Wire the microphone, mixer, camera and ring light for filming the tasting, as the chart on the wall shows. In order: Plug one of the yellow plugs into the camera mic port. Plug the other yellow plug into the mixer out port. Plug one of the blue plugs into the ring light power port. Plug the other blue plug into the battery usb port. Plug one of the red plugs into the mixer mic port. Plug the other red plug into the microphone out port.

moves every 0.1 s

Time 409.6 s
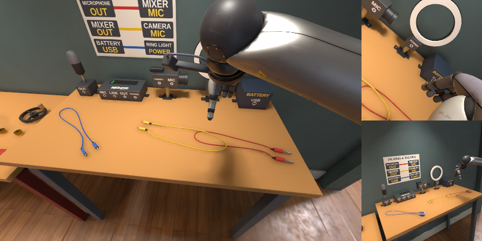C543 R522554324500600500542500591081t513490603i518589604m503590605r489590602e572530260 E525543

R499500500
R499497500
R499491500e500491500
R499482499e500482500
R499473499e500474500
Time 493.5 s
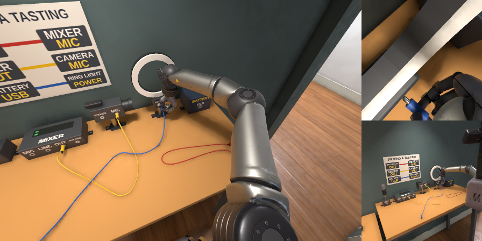C546 R477617382431571487568569524000t515529590i516547591m505538553r491537547e542563326 E462546

R496499506
R496499506
R497498506
hold
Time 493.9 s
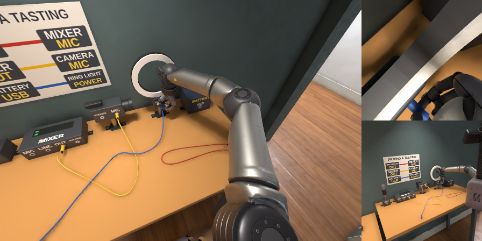C545 R476617384431572487568569524000t515529590i516547591m505538553r491537547e539563327 E462546

hold
hold
hold
R496499503
R495498505501500499500
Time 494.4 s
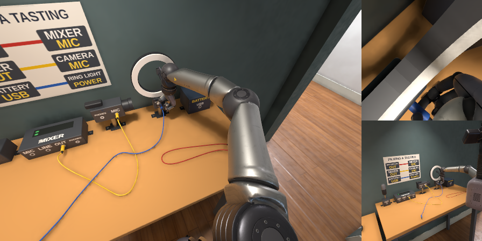C545 R476617385431572487568569524000t514529590i516547591m505538553r491537547e539563327 E462546

R494498505504500491500
R494498505508499482500
R494498505510499476500
R494498506511500476500
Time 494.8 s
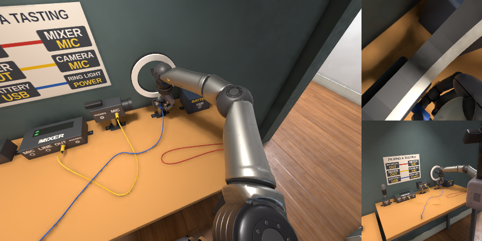C545 R475617386443582492577557528000t514530589i516547591m505538553r491537547e533561328 E462546

R495498506505500490500
R497499505498500506500
R497499505493500520500t504516492i504482485
R497499505491499524500
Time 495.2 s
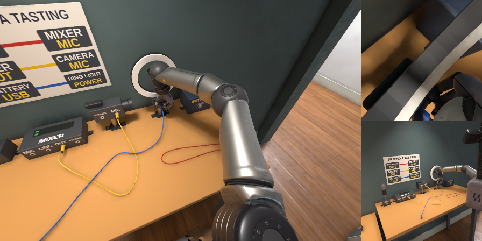C545 R475617387444583493578555528000t514530589i516547591m505538553r491537547e532561328 E462546

R496499505493500519500
R496498505
hold
hold
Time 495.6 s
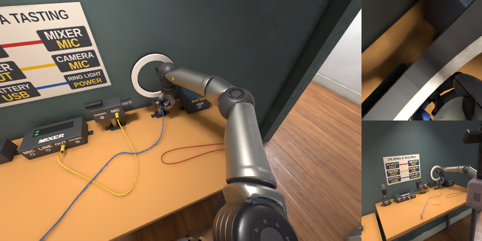C545 R475617387432572488569569524001t513529590i516547591m505538553r491537547e536563328 E462546

Rt504518488i504483488
R495498504500499501500
hold
hold
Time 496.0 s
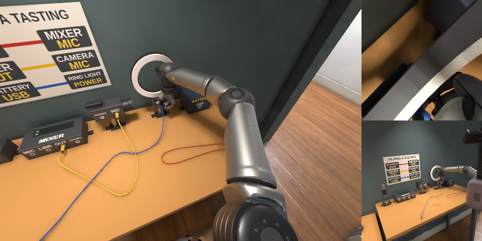C545 R475617387432572488568569524000t513530589i515548591m505538553r491537547e536563328 E462546

hold
R497499501
R498499499
R499499496
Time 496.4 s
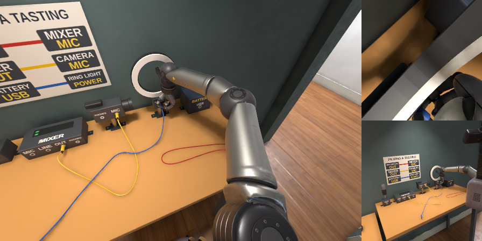C545 R475617386431572488568569524000t513530589i515547591m505538553r491537547e537563327 E462546

R499499495
R499499495
hold
hold
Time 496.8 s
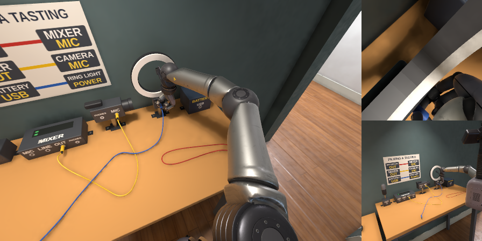C546 R475617385431572488568569525000t515530589i516547591m505538553r491537547e539563326 E462546

hold
R499499499t501513493i503486491
R499499500t500505498i501495498
Rt500499500i500501500
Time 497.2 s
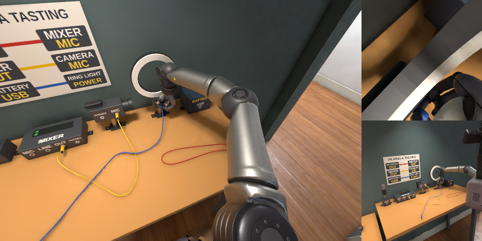C546 R475617385431572487568569525001t515529590i516548591m505538553r491537547e538563327 E462546

R500498499t500498500i499502500
R507493495t500497500i499503500
R516487489501500500500t500496501i499503500
R524482478505499502500t500494501i499507500m500499504r500499504
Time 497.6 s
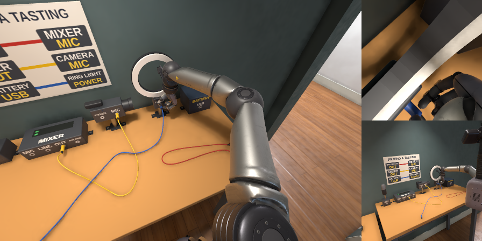C546 R478615383431572488568569525007t515525590i515552591m505538553r491537547e542562326 E462546

R528481467510498503500t500496500m500499506
R525483464512498504500m500499506r500499504
R519486466511498503500i500501500m500500505r500499504
R513490474508498503500r500499504
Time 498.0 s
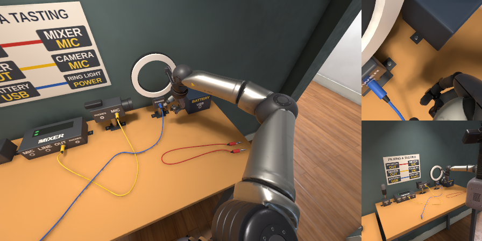C545 R486609373429570495564568535012t515522590i514557591m505536560r491535552e559563320 E462546

R508493481506498502500m500500502r500499504
R505496488
Rm500500501
hold
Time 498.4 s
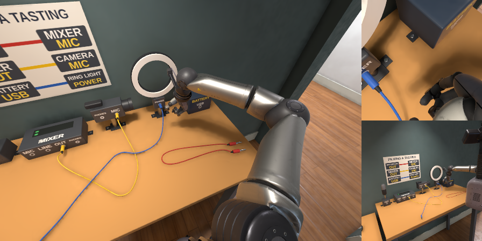C546 R488608370428569497563568539012t515522590i514557591m505536562r491534555e565564317 E462546

hold
hold
E509501
E532504
E562508
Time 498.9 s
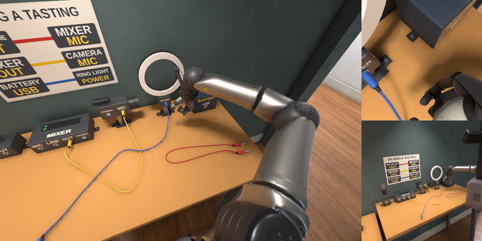C546 R498608370428569502565568534012t515522590i514557591m505537562r491534555e572564312 E466546

E584512
E587512
E568509
hold
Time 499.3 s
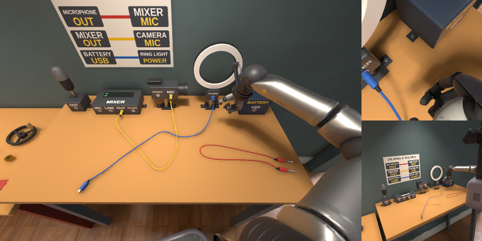C549 R545607364433569526573568510012t515522590i514557591m505537562r491534555e595563284 E485549

hold
hold
hold
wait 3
Rt500499501i500501502m500500501
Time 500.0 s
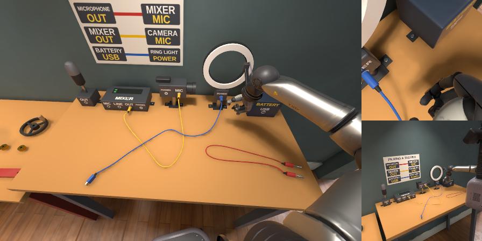C549 R550607362434569529573568508012t515522590i514557592m505537562r491534555e597563281 E487549

Rt500495507i500508509m499501510
Rt500483513i501520513m499512529
Rt499474512i503527510m499531539
Rt499475506i505522503m501549531
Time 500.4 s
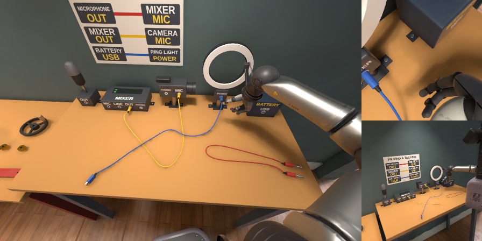C549 R550607362434569529573568508042t514507603i515577605m504546591r491534555e597563281 E487549

Rt499484501i503509500m501537515
Rt499493499i503505499m501523502
Rt499496499m500511499
hold
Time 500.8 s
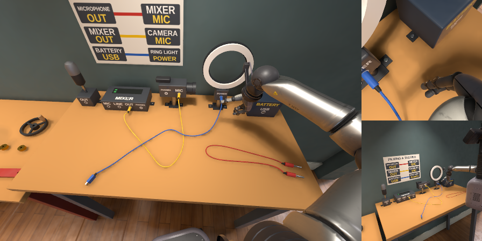C549 R550607362434569529573568507081t513490603i520590604m505588605r491534555e597563281 E487549

hold
R489500495501494498500t500511501i500491501m500493500
R477501490502487496500t500517501i500485501m500487500
R463501484504478493500i500486501m500488500
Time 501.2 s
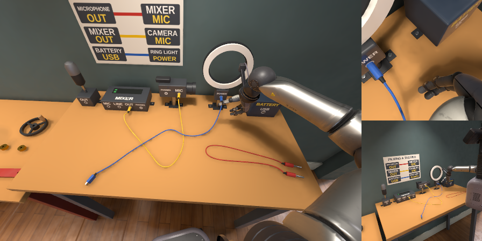C549 R546608360433570524574565515064t513502604i520578605m505580605r491534555e596563281 E487549

R453502479505472491500t500513500i500488500m500488500
R447502476505468490500t500514500i500488500m500488500e491496512
R444503475505467489500t500515500i500489500m500488500
R443503474505467489500i500488500m500488500
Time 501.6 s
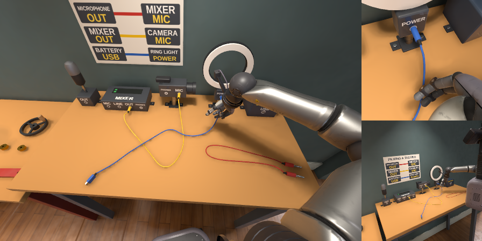C549 R531608353436576508572557540038t513516604i520565605m505568605r491534555e594561285 E487549

R443503474506467490500t500503500i500495500m500489500
R443503474506466490500t500502500i500494500m500495500
R443503474505466490500t500498500i500499500m501500500
R443503474505466490500t501508498i500494499m500497499r500500499
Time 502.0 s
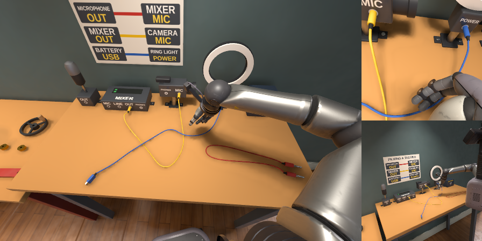C549 R511610343448584488554544572026t513520604i520558606m505559605r491534555e587557292 E487549

R443503474505467490500t500502500i500499500m500498500r500499500
R442503473506467490500t501510498i500494499m500495499r500500499e464489526
R442503473507467491500t499498501i500501500m500499500r500500501
R442504472508466494500
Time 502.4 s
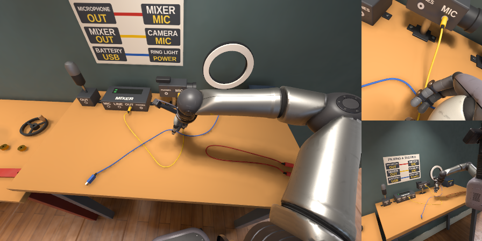C549 R493612334465591477528533590017t513525604i520555605m505556605r491534555e575553300 E487549

R442504472509466498500
R443504472510466501500
R443504471511467503500
R444503471511467504500
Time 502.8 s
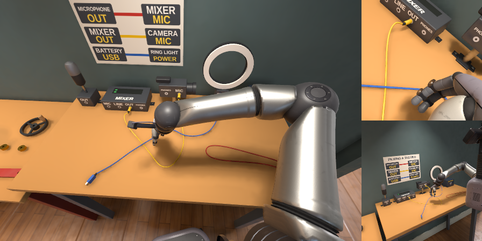C549 R477613327473593476496524597021t512522605i520556605m505556605r491534556e564551306 E487549

R444503471511466504500
R444503472511466504500e465506512
R444504472511467505500
R444504472511467505500
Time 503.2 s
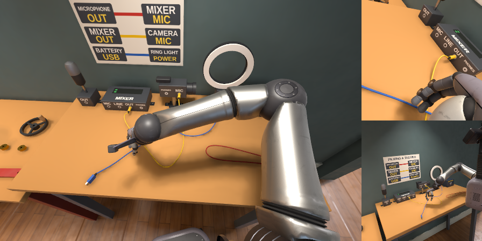C549 R456615317478595479454509588021t512522605i520556605m505556605r491534556e552552310 E487549

R444503472511467505500
R444504471511466505500
R445504472511467504500
R452503475510472504500e464508502
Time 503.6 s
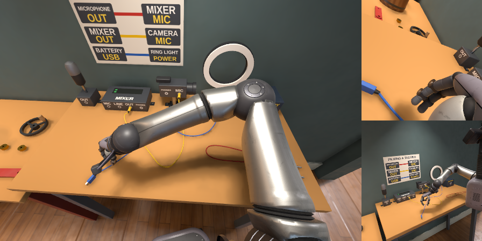C549 R438616308481597483424497565021t512522605i520556605m505556605r491534556e538553312 E487549

R461502480508477503500
R472501485506483503500
R480501489504488502500
R488500493503493502500
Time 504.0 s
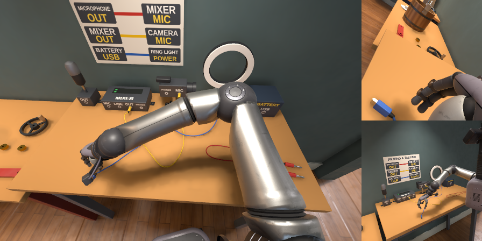C549 R429617303482597486413491549021t512522605i520556605m505556605r491534556e529555312 E487549

R494500496
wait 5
R500500500
hold
hold
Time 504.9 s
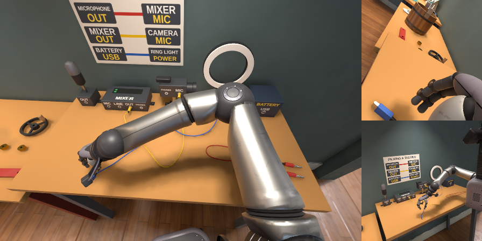C549 R428617303481597487413489547021t512522605i520556605m505556605r491534556e528555312 E487549

R500500500 E508499
E530495
E556490
E572487
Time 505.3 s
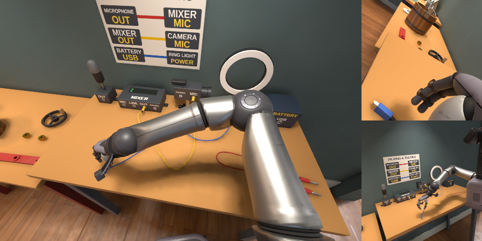C547 R440617312479597490420489560021t512522605i520556605m505556605r491534556e540556306 E496548

E566488
E543492
hold
hold
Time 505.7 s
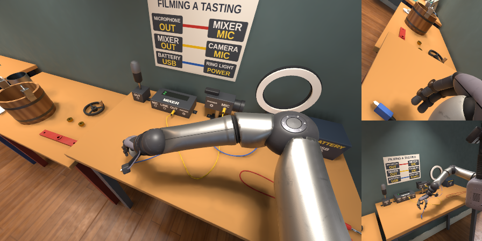C545 R456618322478597494433489573021t512522605i520556605m505556605r491534556e553557297 E507546

hold
hold
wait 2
R495506498
R490513496
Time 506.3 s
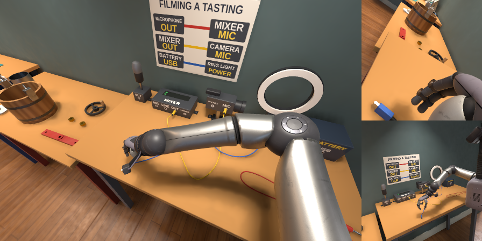C545 R456619322478597494433489574021t512522605i520556605m505556605r491534556e553557297 E507546

R484523495
R482528494
R484529494500499500500
R488525496t500504500i500497500m500497501
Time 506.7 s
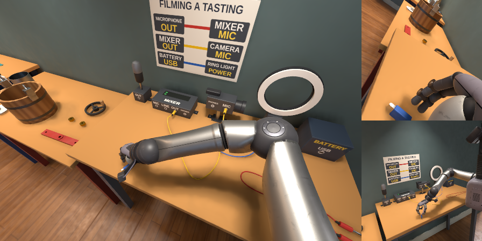C545 R451628320478597493433490573021t512522605i520556605m505556605r491534556e548562299 E507546

R492519497t500505500i500496500m500496501
R496514498500500500500t500505500i500496500m500496500
R497508498t500505500i500496500m500494500
Rt500505500i500496500m500494500
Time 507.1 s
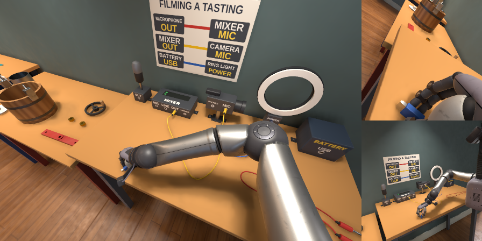C545 R449632319478597493433490573010t513528605i520551605m505550606r491534556e545566300 E507546

Rt500505500i500495500m500495500
Rt500505500i500495500m500494500
Rt500500499m500499499
Rt501514495i499494498m500493496r500500499
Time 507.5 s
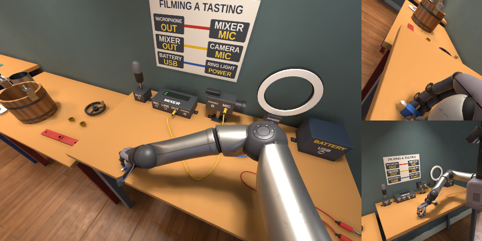C545 R449632319478597493433490573006t513529605i520548606m505548606r491534556e545566300 E507546

Rt503527487i498489495m499487493r500500497
Rt505536480i497485492m499483490
Rt505534480i497485492
Ri496484492m499483490r500500498
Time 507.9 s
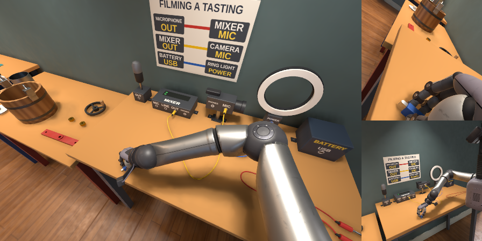C545 R449632319478597493433490573003t513532604i523547605m504547605r491534553e545566300 E507546

R500500500r500500498
Rr500500498
R502492500r500500498e505496499
R505477501e508486497
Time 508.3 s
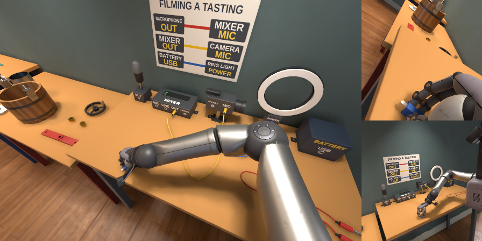C545 R449631320478597493433490573003t513532604i523546605m506547605r491534550e546566300 E507546

R515464502498504500500r500501498e519475494
R530458501493510500500e529472491
R545463501488518500500
R554476500484523500500r500501498
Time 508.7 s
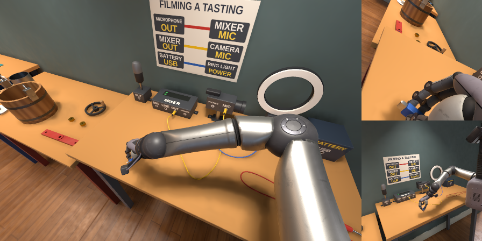C545 R460619320476596488443496582002t513532604i523546605m506547605r491535549e554558297 E507546

R558487499482526500500
R560494498481528499500
R561497498481529499500
R561498498481529499500e544499477
